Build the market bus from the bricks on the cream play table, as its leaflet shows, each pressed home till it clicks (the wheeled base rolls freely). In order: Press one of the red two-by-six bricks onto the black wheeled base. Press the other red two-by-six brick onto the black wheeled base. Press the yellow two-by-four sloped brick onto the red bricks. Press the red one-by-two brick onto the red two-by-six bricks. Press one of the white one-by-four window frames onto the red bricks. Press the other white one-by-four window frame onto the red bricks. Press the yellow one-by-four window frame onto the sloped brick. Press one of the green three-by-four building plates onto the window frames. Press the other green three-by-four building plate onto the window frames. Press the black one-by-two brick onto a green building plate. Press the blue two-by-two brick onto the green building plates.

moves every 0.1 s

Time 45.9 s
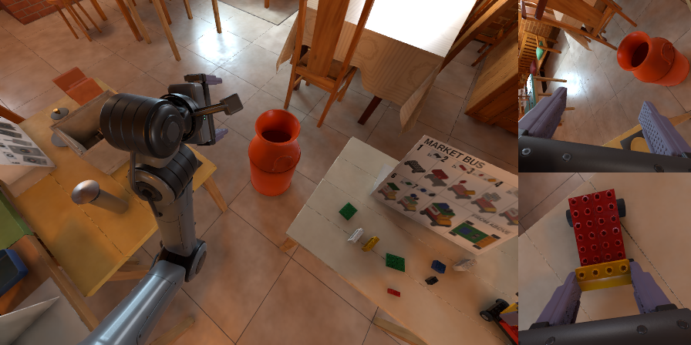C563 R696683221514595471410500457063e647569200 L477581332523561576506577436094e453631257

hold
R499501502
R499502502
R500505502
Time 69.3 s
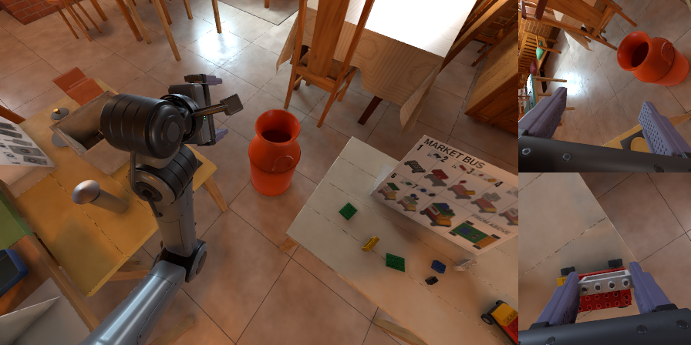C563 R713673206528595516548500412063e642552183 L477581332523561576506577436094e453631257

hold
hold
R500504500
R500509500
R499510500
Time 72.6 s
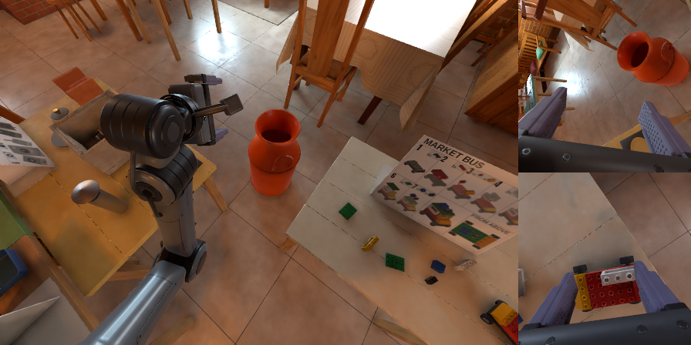C563 R709672213529594515546500411067e642549183 L477581332523561576506577436094e453631257

R479500540500502500500
R478503543500502499472
R478504543
R479504543500501500500
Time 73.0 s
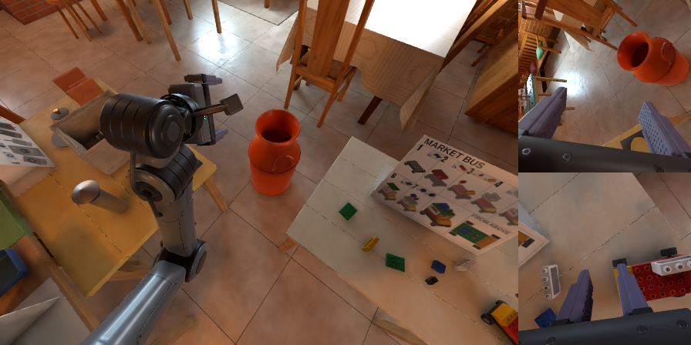C563 R699673232530594515544500410034e643549186 L477581332523561576506577436094e453631257

R479504543501502500500
R478504542501502499500e505512511
R478506541500502499500
R481511537
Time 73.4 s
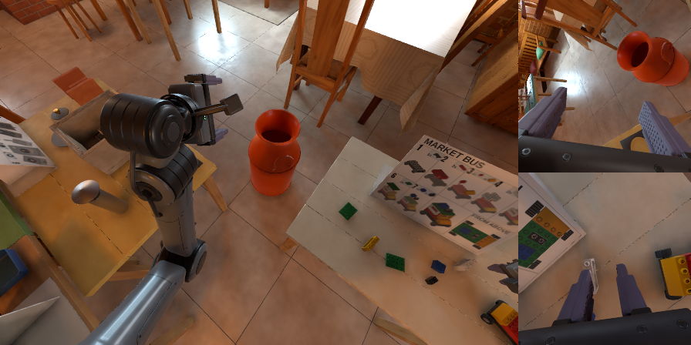C563 R689675250532594514542500409032e645554193 L477581332523561576506577436094e453631257

R486517529500502500500
R492519515
R498518504
R500512499
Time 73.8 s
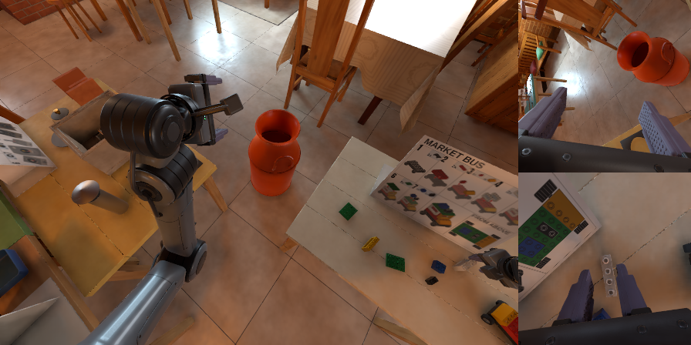C563 R687683256532594514540500408032e647560201 L477581332523561576506577436094e453631257

hold
R500501500
hold
hold
hold
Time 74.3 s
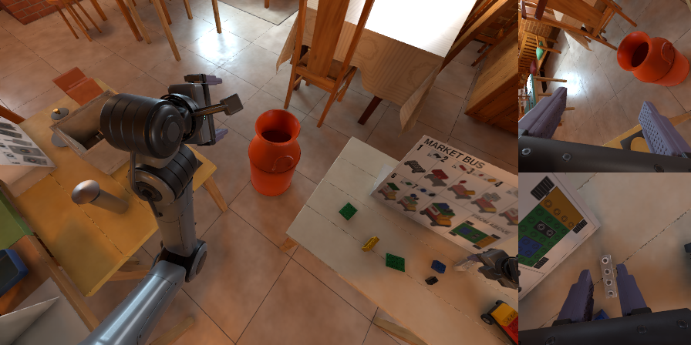C563 R686684256532594514540500408032e647560201 L477581332523561576506577436094e453631257

R500510499
R500519497500501499500
R499518498
R499512500501500500468
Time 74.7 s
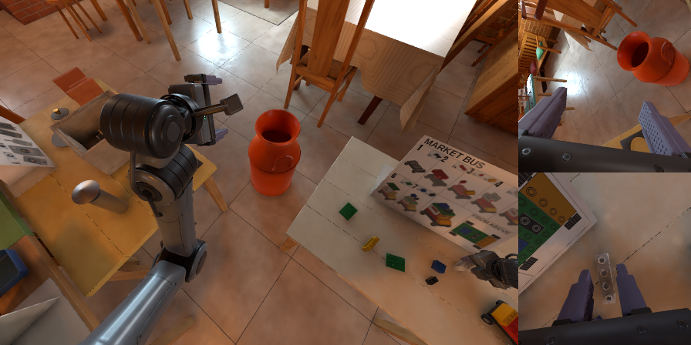C563 R686690255533594514539500408032e648563205 L477581332523561576506577436094e453631257

R500507500
R501503500500500500500
R500501499
hold
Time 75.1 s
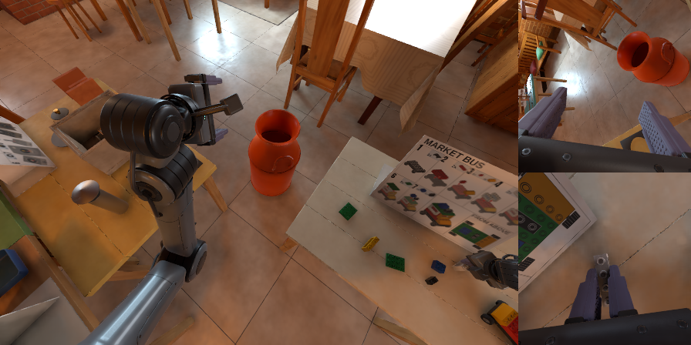C563 R686692255532594514539500408015e648564206 L477581332523561576506577436094e453631257

hold
hold
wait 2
R501493500500504500500
R501487498500508500500
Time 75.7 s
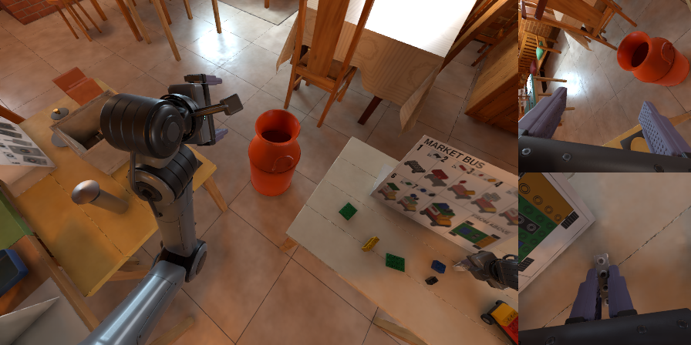C563 R686690255533594513537500407015e648563205 L477581332523561576506577436094e453631257

R503484491500512500500
R505484482500516500500
R507484473500517500500
R508483469500516500500e497491480
